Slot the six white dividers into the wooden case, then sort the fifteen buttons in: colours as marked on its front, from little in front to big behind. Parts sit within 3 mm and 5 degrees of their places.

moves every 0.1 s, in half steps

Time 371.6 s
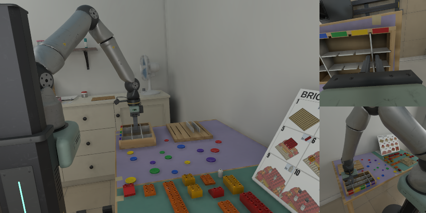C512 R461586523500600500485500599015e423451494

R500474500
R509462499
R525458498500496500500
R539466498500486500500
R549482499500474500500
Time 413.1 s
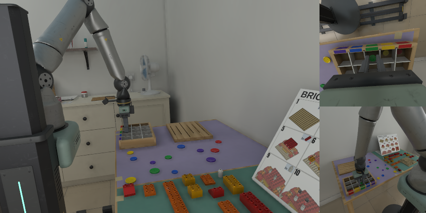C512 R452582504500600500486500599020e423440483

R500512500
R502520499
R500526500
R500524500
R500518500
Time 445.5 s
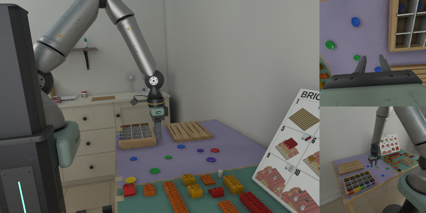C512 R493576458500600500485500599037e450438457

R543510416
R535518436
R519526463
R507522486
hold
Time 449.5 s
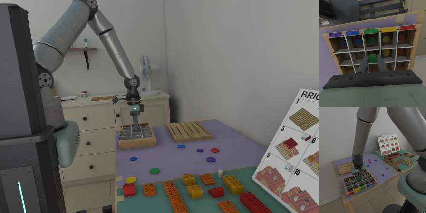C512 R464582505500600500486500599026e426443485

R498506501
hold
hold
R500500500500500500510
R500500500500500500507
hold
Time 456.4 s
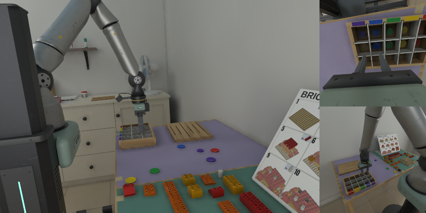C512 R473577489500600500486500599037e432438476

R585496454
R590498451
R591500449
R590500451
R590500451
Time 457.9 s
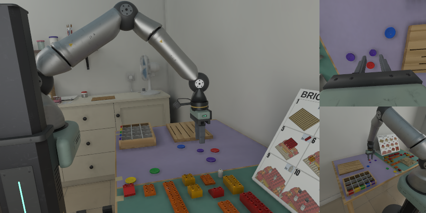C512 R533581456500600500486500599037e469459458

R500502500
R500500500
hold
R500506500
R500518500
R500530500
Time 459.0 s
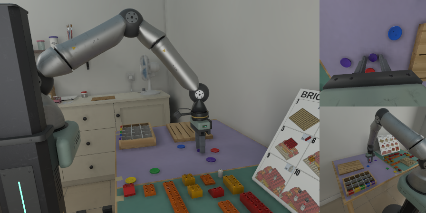C512 R533591456500600500486500599037e473465458

R500502500
R500500500500500500485
hold
hold
hold
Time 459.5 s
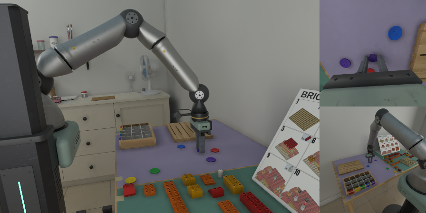C512 R533592456500600500486500599026e473465458

R500496500
R500482500500500500495
R497464499
R486442504
R470428513
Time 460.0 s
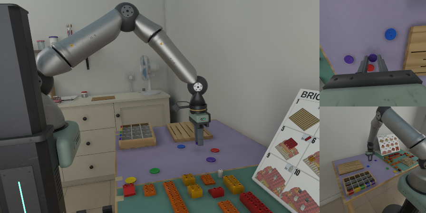C512 R531582457500600500486500599026e470460458

R441444522
R414470533
R401488539
R399498540
R399502540
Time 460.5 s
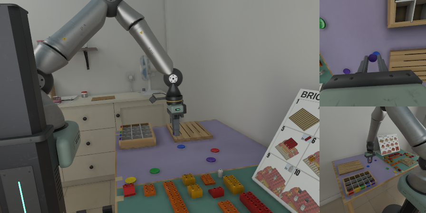C512 R507576466501600500486500599026e455445463

R399502540
R399500540
R399502540
R398502538
R404504537
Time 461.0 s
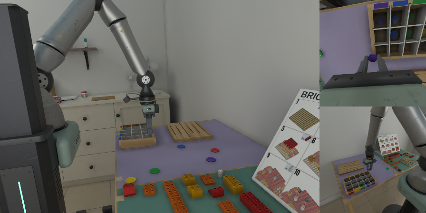C512 R482576476500600500486500599026e440438468

R418508532
R436516526
R461524516
R481526508
R494518502
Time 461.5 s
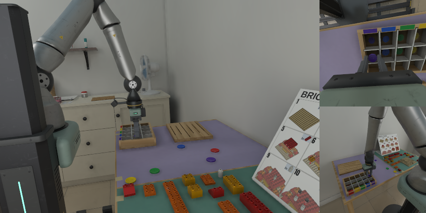C512 R467582482500600500486500599026e436438472

R497506499
hold
hold
R501500502500500500510
R500500500500500500506
R500500500
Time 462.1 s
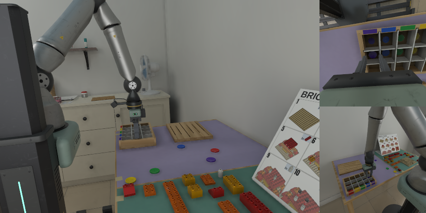C512 R467582482500600500486500599036e437438472

hold
R502498499
R508486497
R517472493500500500512
R547474484
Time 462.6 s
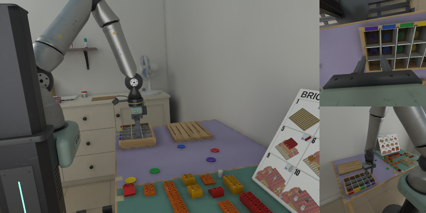C512 R470578481500600500485500599044e435437471

R579486474e526508488
R599494468e541518490
R601498464
R604498462
R606500464
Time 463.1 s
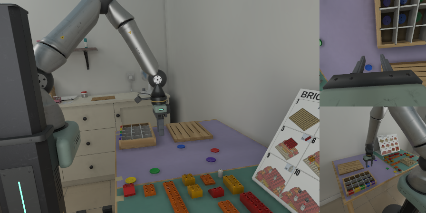C512 R497577471500600500486500599044e446441467

R604500465
R604500465
R606498464
R606498464
R604500465
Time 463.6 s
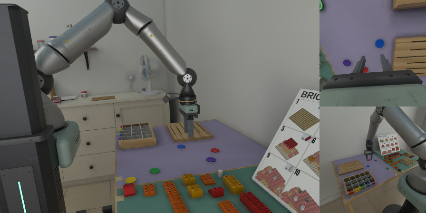C512 R523576463500600500486500599044e461452462

R604502465
R598506467
R586512470
R557522481
R528526491
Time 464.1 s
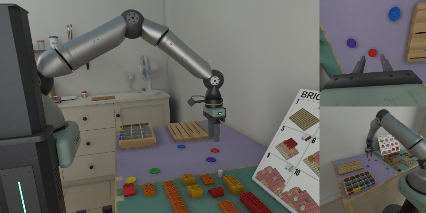C512 R547580454500600500485500599044e474466457

R509516499
hold
hold
hold
R500512500
R500526500
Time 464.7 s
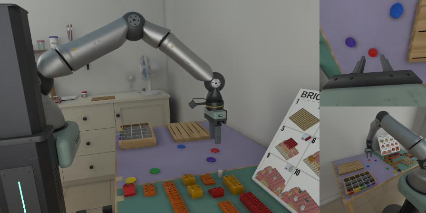C512 R548582454500600500486500599044e476469456

R500536500
R498538501
R498534501
R500526500
R500514500
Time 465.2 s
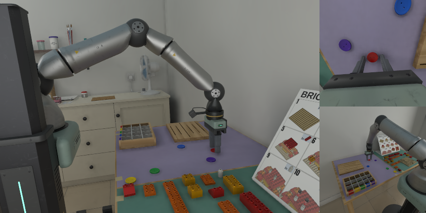C512 R548591454500600500486500599044e478474457

hold
hold
R500500500500502500485
hold
R500500500500500500500
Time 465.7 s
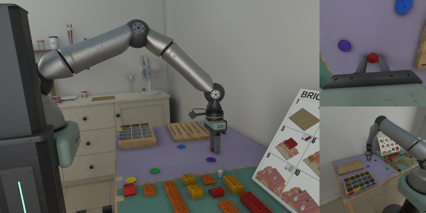C512 R548592454500600500486500599033e478475457

hold
R500490500
R500474500500500500495
R495452503
R486432514
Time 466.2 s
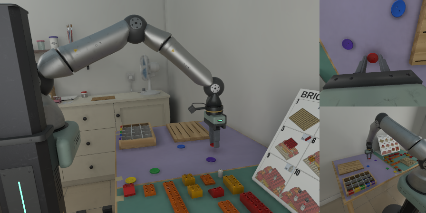C512 R547584455500600500486500599033e477471457

R467434534
R444456556
R428480572
R424494577
R422500578
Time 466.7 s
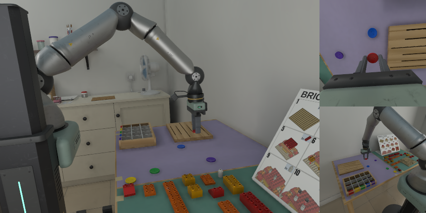C512 R530576472500600500486500599033e464457465

R422502578
R424502577
R424500577
R424500577
R422500578
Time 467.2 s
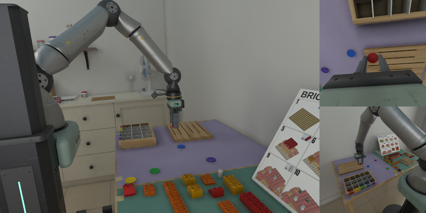C512 R509576493500600500486500599033e450452476

R422502578
R424500577
R424500577
R423502575
R423502575
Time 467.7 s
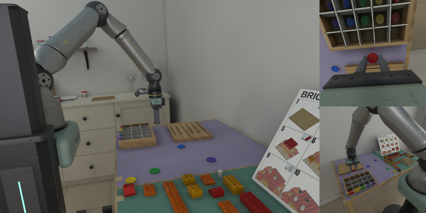C512 R487576515500600500486500599033e436450486

R427502575
R434506567
R445512555
R460520538
R478526522
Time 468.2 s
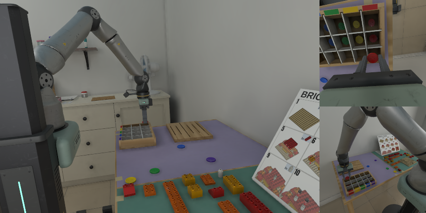C512 R473580529500600500486500599033e425452494

R492522510
R499510503
R500502500
hold
hold
R497500499
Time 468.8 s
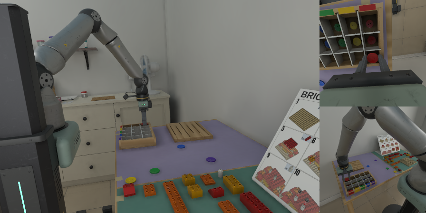C512 R472582530500600500486500599033e425454495

hold
hold
R500500500500500500510
R500500500500500500506
hold
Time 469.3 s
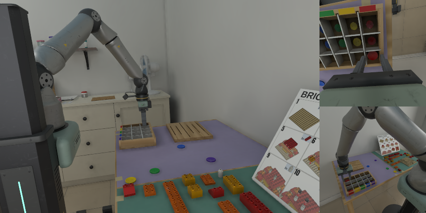C512 R472582530500600500486500599039e425454495

hold
R499498498
R499486496
R500474486500500500505
R499476455
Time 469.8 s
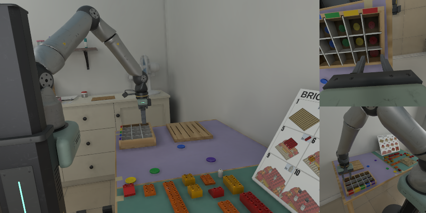C512 R471578527500600500486500599044e424451494

R498484425
R499490407
R499496400
R498500396
R497500397
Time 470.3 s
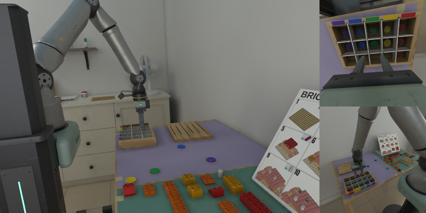C512 R471577501500600500486500599044e428441482

R498500398
R498500398
R498500396
R498500396
R498500396
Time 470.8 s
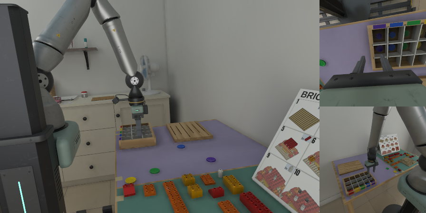C512 R470577473500600500486500599044e436434466

R498500396
R498498396500498500500
R498500398
R498500398
R498500396
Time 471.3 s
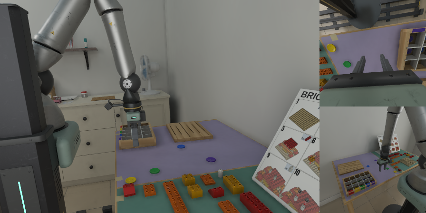C512 R470577444500600501485500599044e445431446

R498500396
R499500397
R497500397498500501500
R497500397
R498508406
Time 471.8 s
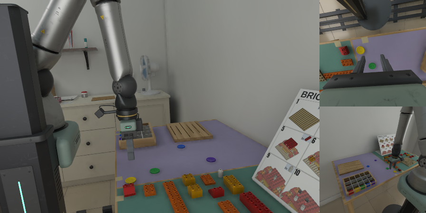C512 R469577416500600500485500599044e448430424

R498516417
R499522448
R501522476
R500516493
hold
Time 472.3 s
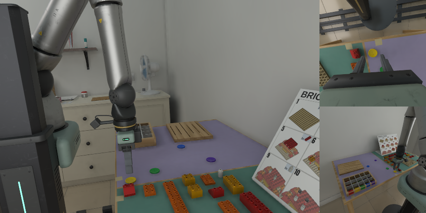C512 R469581406500600500485500599044e453434413

R500500500
hold
R500502500
R500512500
R501524502
R503534501
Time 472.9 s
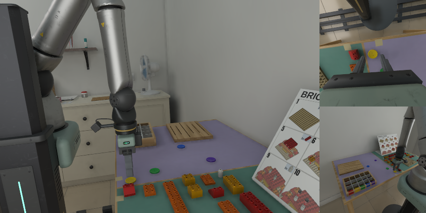C512 R469585406500600500485500599044e455436411

R500538500
R500534500
R500524500
R500512500
R500504500
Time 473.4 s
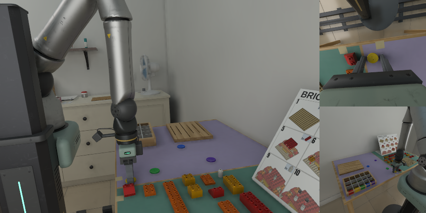C512 R469592406500600500485500599044e462443407

hold
R500500500500500500485
hold
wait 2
R500498500500500500496
R500484500
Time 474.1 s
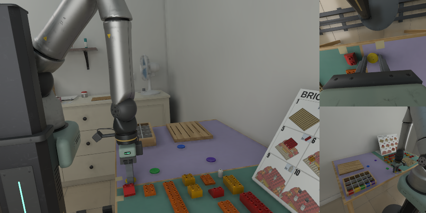C512 R469592406500600500485500599033e462443407

R501466502
R500444512
R500430526
R501442557
R503466584
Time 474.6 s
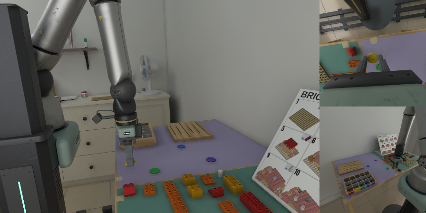C512 R469577413500600500485500599033e450431420

R504486600
R503498606
R504502605e488504584
R504502605e483506583
R503500606e480506578
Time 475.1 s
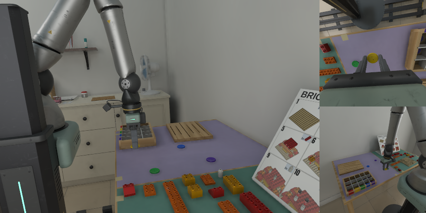C512 R471576441500600500485500599033e445430443

R503500603e477508575
R504500605
R504502605
R502502604
R502500604
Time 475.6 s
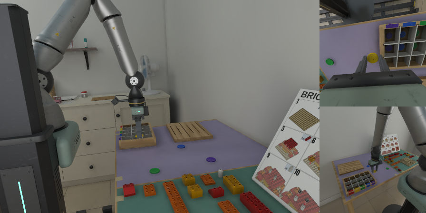C512 R471576470500600500485500599033e438434464

R503500603
R504500605
R504500605
R503502603
R506502599
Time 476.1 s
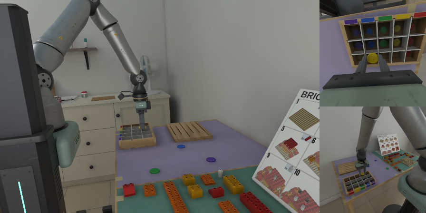C512 R472576496500600500485500599033e430440480

R504502593
R502510580
R503518563
R502524539
R500524519
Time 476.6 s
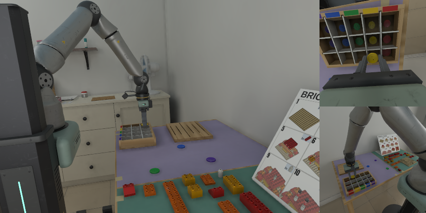C512 R473580518500600499485501599033e427449490

R501516504
hold
R500500500
hold
hold
hold
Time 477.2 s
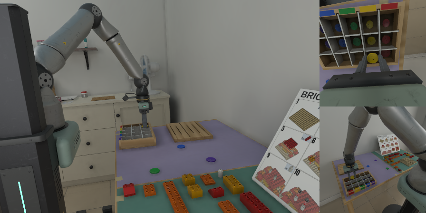C512 R473582518500600500485500599033e428450491

R499500498500500500510
R499500498500500500507
R500500500
hold
R501494497
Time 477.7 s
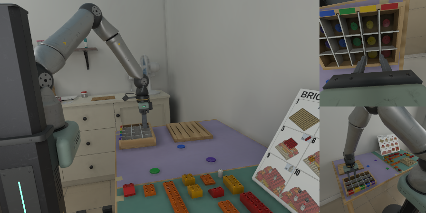C512 R473582518500600500485500599040e428450491

R502480492
R504474473500500500504
R508478442
R513488415
R515494404
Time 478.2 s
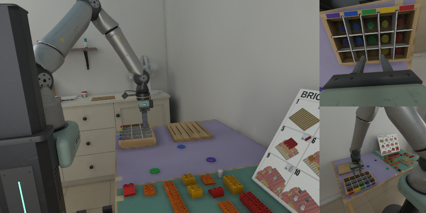C512 R475577504500600500485500599044e429443484

R516498401
R515500399
R514500397
R514500397
R515500399
